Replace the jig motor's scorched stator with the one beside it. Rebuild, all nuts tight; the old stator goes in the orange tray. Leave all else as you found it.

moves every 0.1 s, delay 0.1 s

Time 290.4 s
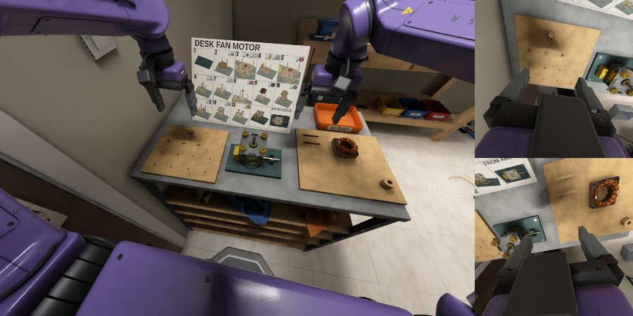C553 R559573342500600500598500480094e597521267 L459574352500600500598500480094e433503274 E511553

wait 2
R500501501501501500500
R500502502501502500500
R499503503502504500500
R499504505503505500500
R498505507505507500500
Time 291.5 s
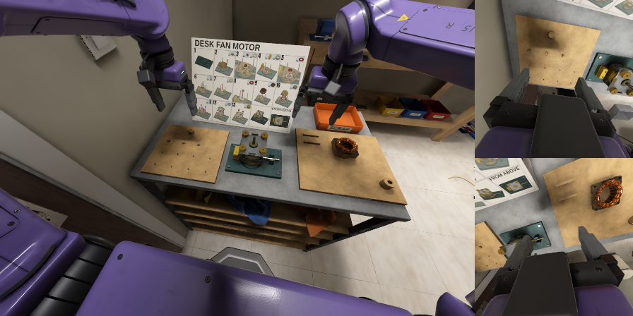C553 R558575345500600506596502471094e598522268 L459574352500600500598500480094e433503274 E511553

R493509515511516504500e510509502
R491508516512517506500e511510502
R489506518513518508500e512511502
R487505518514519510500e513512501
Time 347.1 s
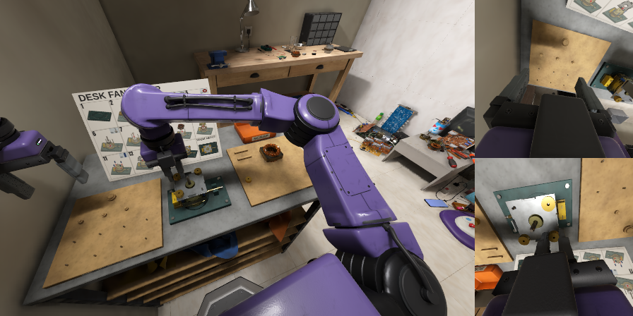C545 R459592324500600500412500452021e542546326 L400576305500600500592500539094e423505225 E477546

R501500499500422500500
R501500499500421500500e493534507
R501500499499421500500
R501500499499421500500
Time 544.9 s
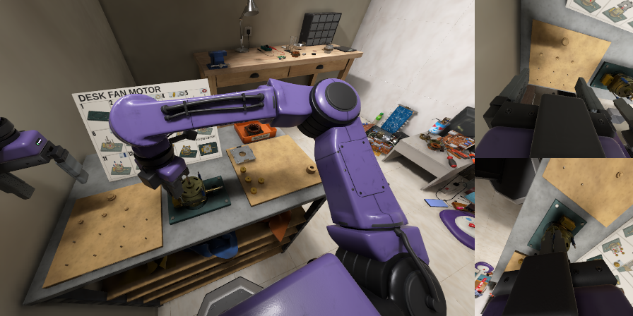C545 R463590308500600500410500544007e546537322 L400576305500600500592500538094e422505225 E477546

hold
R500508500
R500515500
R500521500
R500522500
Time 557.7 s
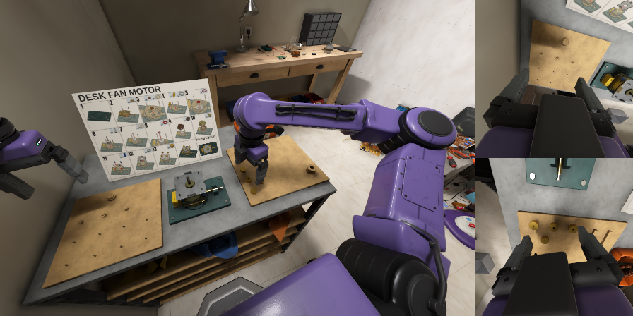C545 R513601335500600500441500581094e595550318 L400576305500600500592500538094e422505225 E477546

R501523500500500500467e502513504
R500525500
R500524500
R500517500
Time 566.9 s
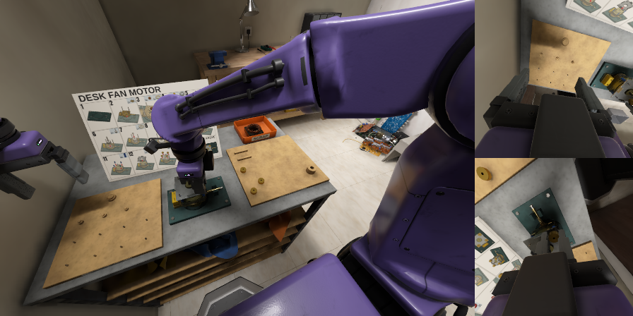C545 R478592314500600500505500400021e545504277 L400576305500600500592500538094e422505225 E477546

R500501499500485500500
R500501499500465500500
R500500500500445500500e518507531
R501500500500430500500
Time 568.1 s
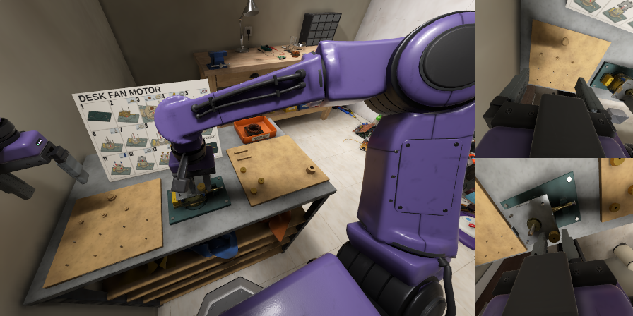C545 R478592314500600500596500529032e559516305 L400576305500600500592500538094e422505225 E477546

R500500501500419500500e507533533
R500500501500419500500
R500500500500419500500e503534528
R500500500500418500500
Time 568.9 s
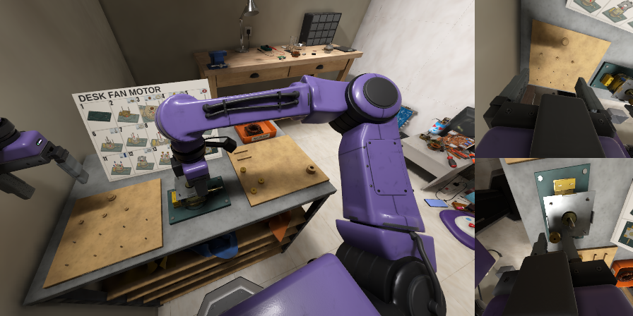C545 R478592314500600500461500592032e562537323 L400576305500600500592500538094e422505225 E477546

R500501500500419500500e493535516
R500501500500419500500
R500501500500419500500e492536513
R500500500500419500500
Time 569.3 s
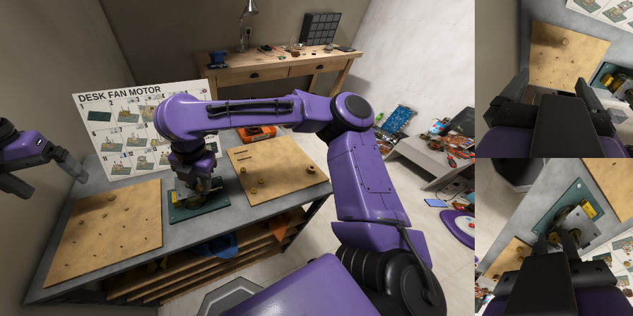C545 R478592314500600500404500528032e560547328 L400576305500600500592500538094e422505225 E477546

R500500500500418500500e490537510
R500500500500418500500
R500500500500418500500e489537507
R500500500500419500500e491531505
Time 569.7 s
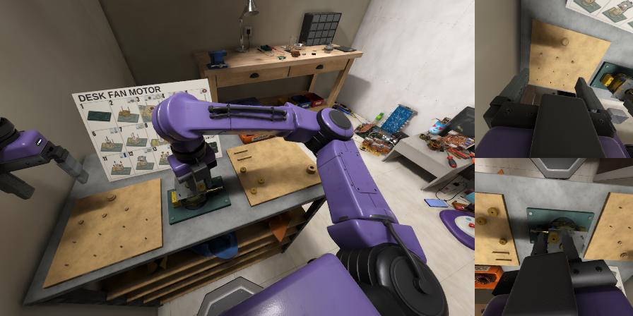C545 R478592314500600500424500435032e557558331 L400576305500600500592500538094e422505225 E477546

R500500500500419500500e494521503
R500500500500419500500e497509501
R500500500500419500500e497504500
R500500500500418500500
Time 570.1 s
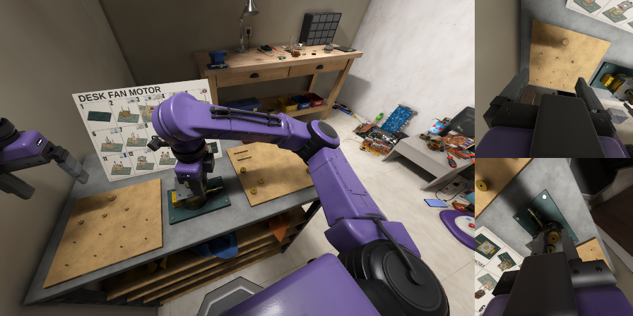C545 R478592314500600500492500400032e555566332 L400576305500600500592500538094e422505225 E477546

R500500500500418500500
R500500500499418500500
R500500500500423500500
R500500500500444500500
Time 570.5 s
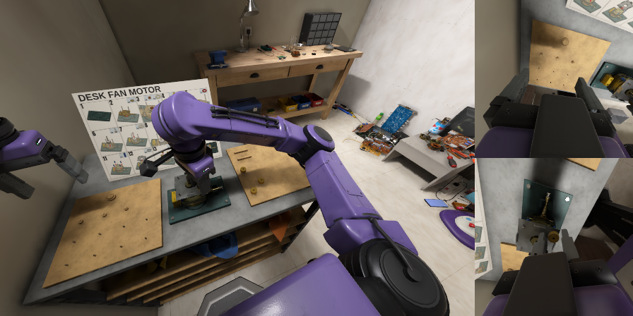C545 R478592314500600500572500431032e553570333 L400576305500600500592500539094e422505225 E477546

R499500500500467500500
hold
hold
hold
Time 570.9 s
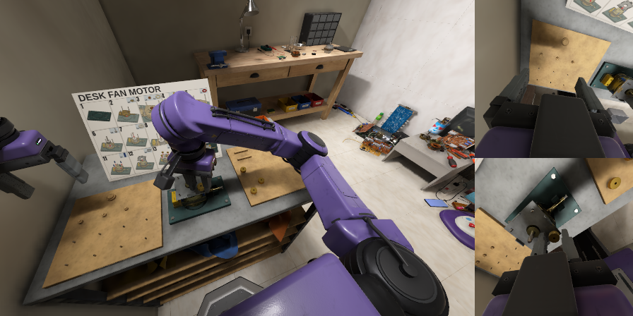C545 R478592314500600500599500483032e551574333 L400575305500600500592500539094e422505225 E477546

hold
R501500500500500500469
hold
hold
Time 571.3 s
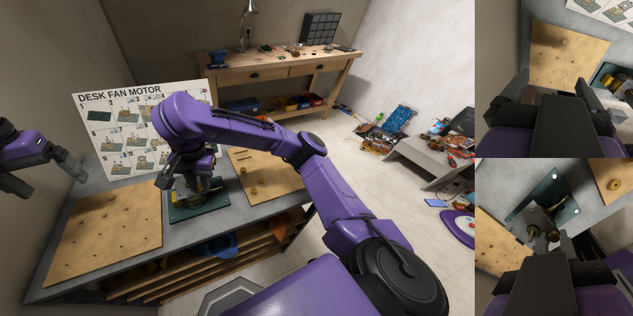C545 R478592314500600500599500486021e551575333 L400576305500600500592500538094e422505225 E477546

R500500500
R500500500500504500500
R500500500500524500500
R500500500500547500500e505486500
R500500500500565500500 Le500499500
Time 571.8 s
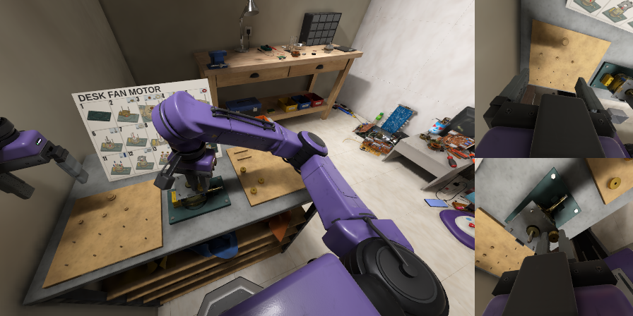C545 R478592314500600500598500480021e551574333 L400576305500600500592500538094e422505225 E477546

R500500500500574499500
R500500500500577499500e513471499
R500500500500578499500
R500500500500578500500
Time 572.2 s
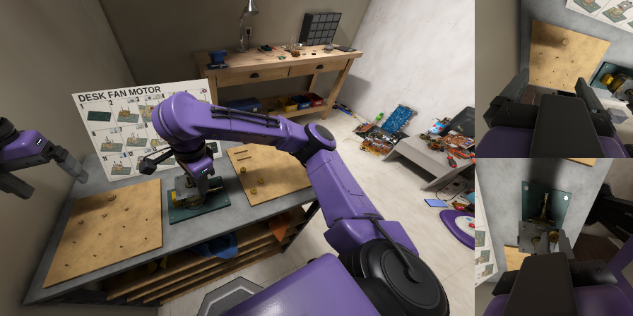C545 R478592314500600500559500419021e554567333 L400576305500600500592500538094e422505225 E477546

R501500499500579500500e512466494
R501500499500579500500
R501500499500579499500
R500500499500579499500e508465490
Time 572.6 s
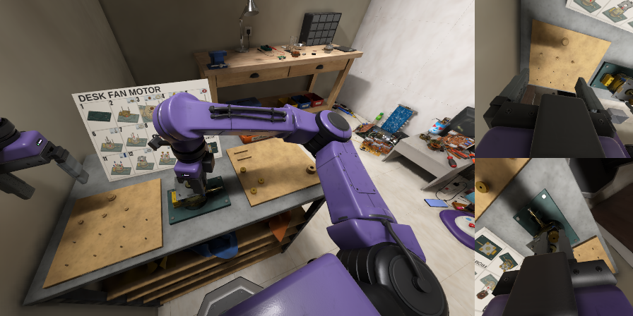C545 R478592314499600500479500402021e558557331 L400576305500600500592500538094e422505225 E477546

R500500499499579499500
R500500498499579499500
R500500498499579500500e505466485
R500500498500578500500
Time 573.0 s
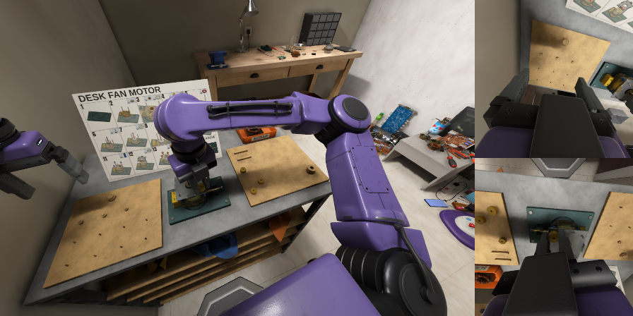C545 R478592314500600500412500452021e560546327 L400576305500600500592500538094e422505225 E477546

R500500498500578500500e503469483
R500500498500578500500
R500500498500579500500
R499500498499579500500e498467477
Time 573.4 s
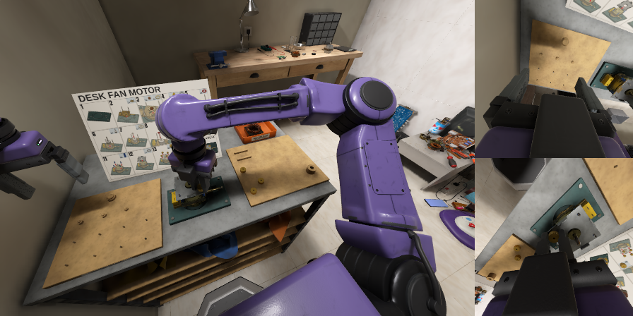C545 R478592314500600500406500534021e562536322 L400576305500600500592500538094e422505225 E477546

R499500498499579500500
R499500498499579500500e495470474
R499500498500579500500
R499500499500579499500e492470470
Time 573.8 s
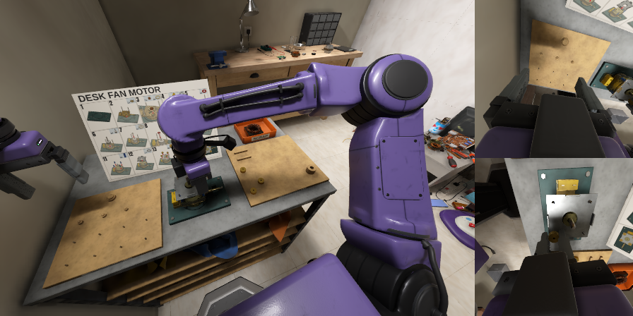C545 R478592314500600500463500593021e561525315 L400576305500600500592500538094e422505225 E477546

R499500499500579499500
R499500499500579500500
R499500499500579500500e487473463
R499500499500579500500
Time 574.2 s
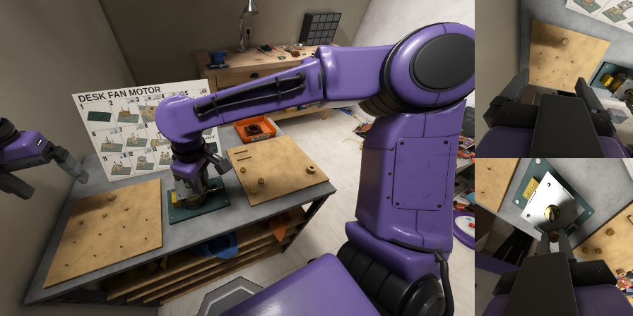C545 R478592314500600500546500589021e559516305 L400576305500600500592500538094e422505225 E477546

R499500500500578500500e485479464
R499500500500578500500e489486474
R499500500500578500500e492491483
R499500500501578500500e496496491
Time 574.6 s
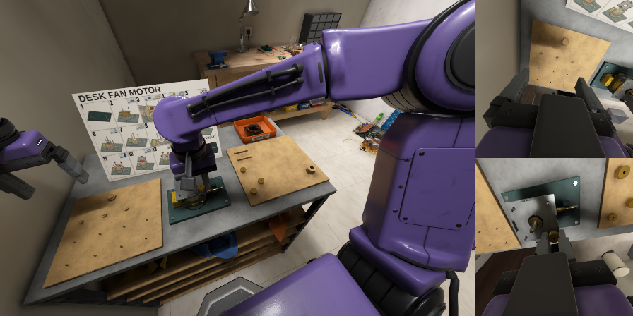C545 R478592314500600499597500524021e554509294 L400576305500600500592500538094e422505226 E477546

R500500500500578500500e495495489
R500500500500578499500e490492479
R500500500500578499500
R500500500500578499500e478488461
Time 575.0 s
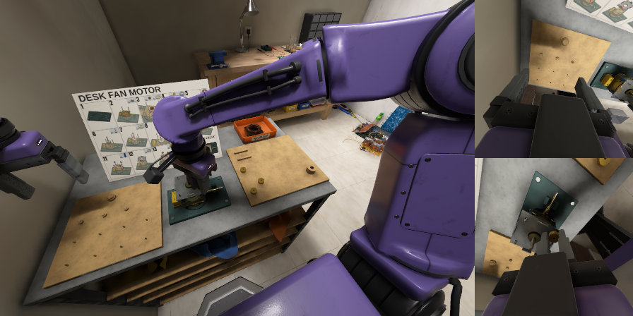C545 R478592314500600500582500443021e553507290 L400576305500600500592500538094e422505225 E477546

R500500500500574499500
R500500500500555499500
hold
hold
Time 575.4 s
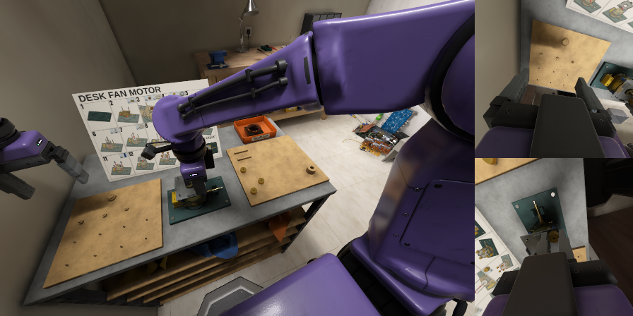C545 R478592314500600499517499401021e546504278 L400576305500600500592500538094e422505225 E477546

R501500499501504500500
hold
hold
hold
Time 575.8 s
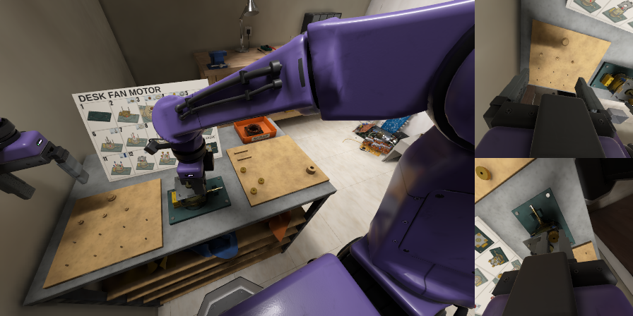C545 R478592314500600500505500400021e545504276 L400576305500600500592500538094e422505225 E477546

R501500499500494500510
R500500499500486500500
R500500500500465500500
R500499500500445500500
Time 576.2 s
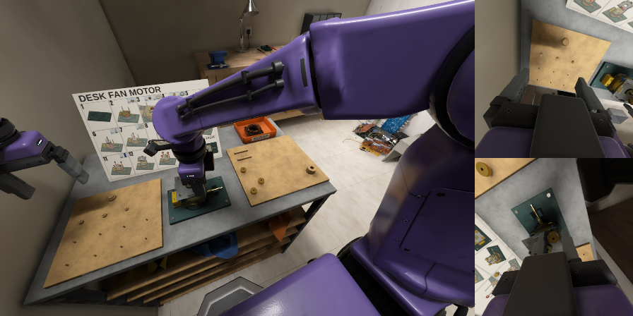C545 R478592314500600500510500400031e545504277 L400576305500600500592500538094e422505225 E477546

R500500500500429500500e522510539
R501500501500422500500e527518553
R501500501500420500500e527523556
R500499501500419501500
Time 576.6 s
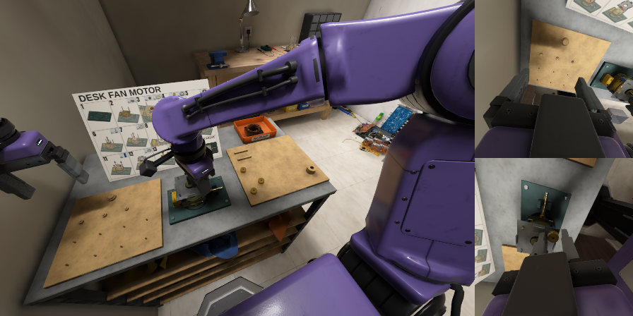C545 R478593314500600499577499436031e551506287 L400576305500600500592500538094e422505225 E477546

R500499501500419501500e519528546
R500500501500419500500
R500500501500419500500
R500500501500419500500
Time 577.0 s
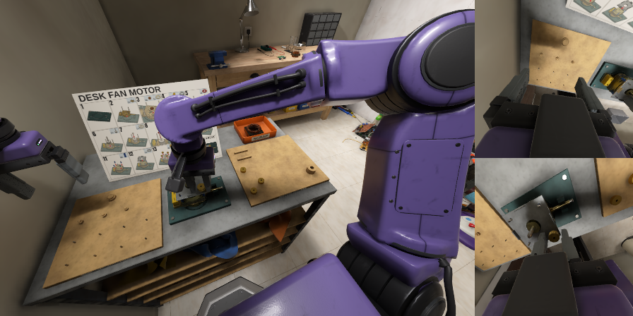C545 R478592314500600500600500508031e558514303 L400576305500600500592500538094e422505225 E477546

R500500500500419500500
R500500500500419500500e507531531
R500500500500419500500
R500500500500419500500e504535529
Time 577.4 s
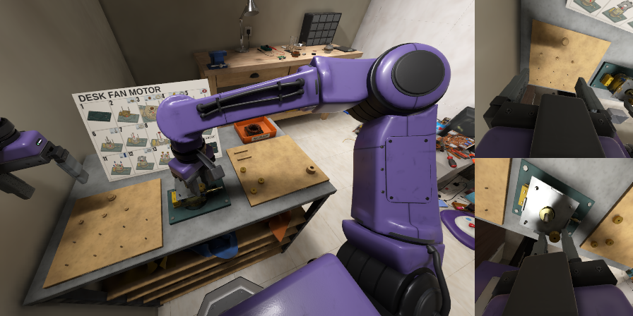C545 R478592314500600500547500588031e561523312 L400576305500600500592500539094e422505225 E477546

R500500501500419500500
R500500500500418500500e500535524
R500500500500418500500
R500500500500419500500e498535520
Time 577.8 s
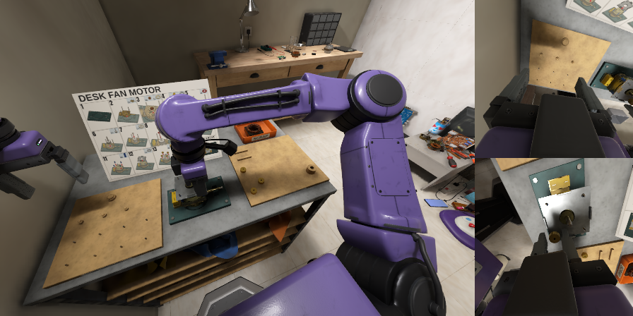C545 R478592314500600500461500592031e562534321 L400576305500600500592500538094e422505225 E477546

R500500500500419500500
R500500500500419500500e496537517
R500500500500419500500
R500500500500419500500e492536513
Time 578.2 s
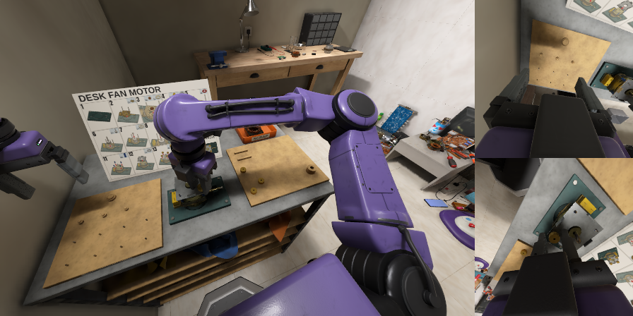C545 R478592314500600500404500528031e561544327 L400576305500600500592500538094e422505225 E477546

R500500501500418500500
R500501500500418500500e490537510
R500501500500418500500
R500501500500419500500e488537507
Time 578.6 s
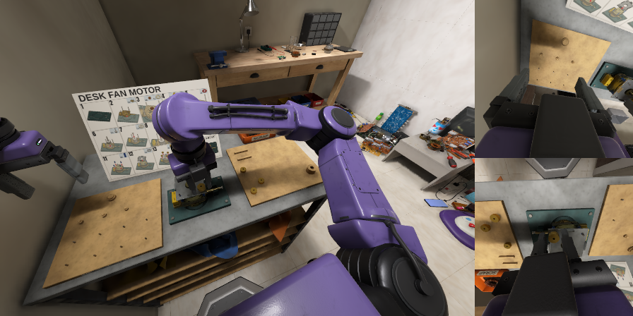C545 R478592314500600500418500443031e558555331 L400576305500600500592500538094e422505225 E477546

R500500500500419500500
R500500500500419500500e493522503
R500500500500419500500e497509501
R500500500500419500500e496505500
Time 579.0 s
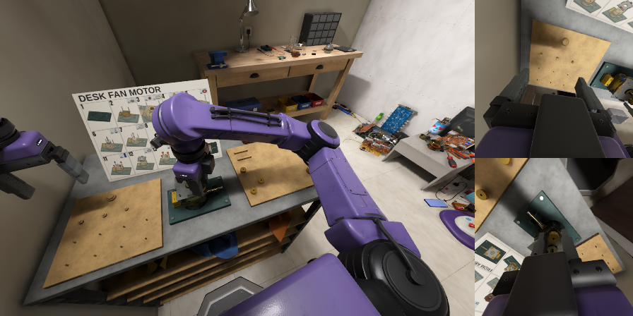C545 R478592314500600500481500402031e555566332 L400576305500600500592500538094e422505225 E477546

R500500500500418500500
R500500500500418500500
R500500500500418500500
R500500500500423500500
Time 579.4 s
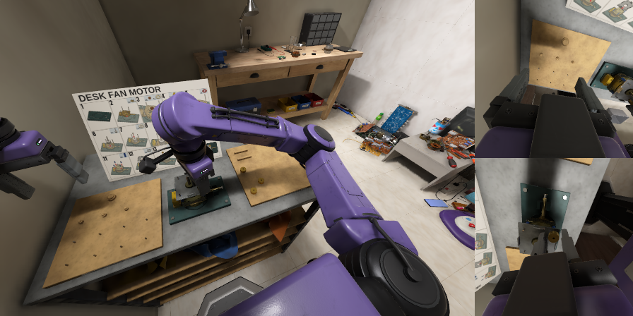C545 R478592314500600500572500431031e553569333 L400576305500600500592500538094e422505225 E477546

R500500500500443500500
hold
hold
hold
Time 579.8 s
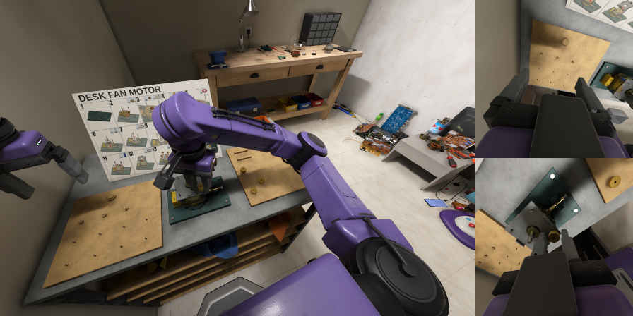C545 R478592314500600500598500482031e551575333 L400576305500600500592500538094e422505225 E477546

hold
hold
R500500500500500500469
hold
hold
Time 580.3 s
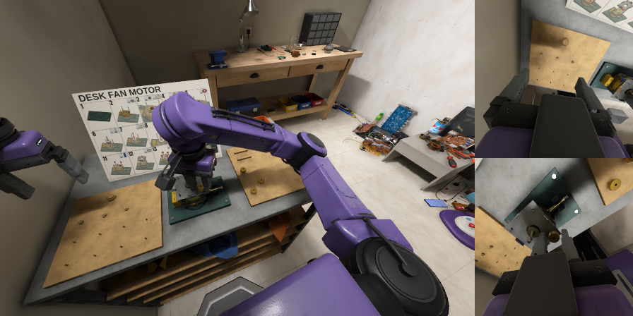C545 R478592314500600500599500485031e551575333 L400576305500600500592500538094e422505225 E477546

hold
R500500500500504500500
R500500500500523500500e502495500
R500500500500546500500
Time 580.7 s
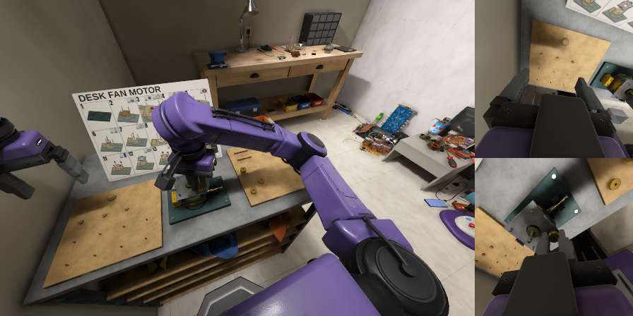C545 R478592314500600500599500483021e551575333 L400576305500600500592500538094e422505225 E477546

R500500500500565500500
R500500500500574500500e511475500
R500500500500577500500
R500500500500578500500
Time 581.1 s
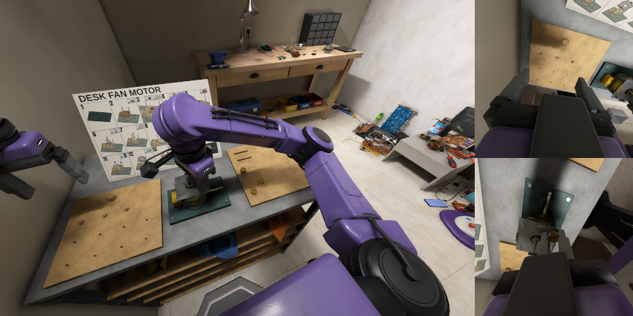C545 R478592314500600500567500426021e553571333 L400576305500600500592500538094e422505225 E477546

R500500500500578499500e512466496
R500500499500578499500
R500500499500579500500e511466493
R500500499500579500500
